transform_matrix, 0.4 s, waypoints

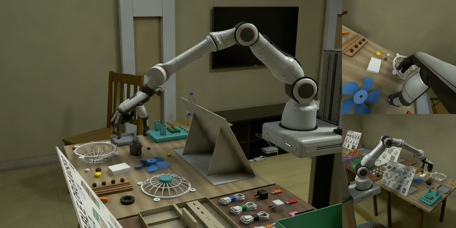R 803 -192 132, -1 -2 -100, 99 -14 -1, 96, tips 21 8 176, 33 126 178, 9 125 178, -14 57 94, -31 55 84. Base. Camera 1102 1332 631, -29 -92 -26, -95 31 -1
matrix: 0.137 0.991 -0.009 0.803 0.990 -0.137 -0.020 -0.192 -0.021 -0.006 -1.000 0.132; gripper: 0.096; thumb: 0.021 0.008 0.176; index: 0.033 0.126 0.178; middle: 0.009 0.125 0.178; ring: -0.014 0.057 0.094; little: -0.031 0.055 0.084
base: 0.000 0.000 0.000

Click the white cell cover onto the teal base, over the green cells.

matrix: -0.233 0.972 0.003 0.888 0.972 0.233 0.000 -0.115 -0.001 0.003 -1.000 0.072; gripper: 0.097; middle: 0.009 0.124 0.178; ring: -0.015 0.057 0.094; little: -0.030 0.056 0.084
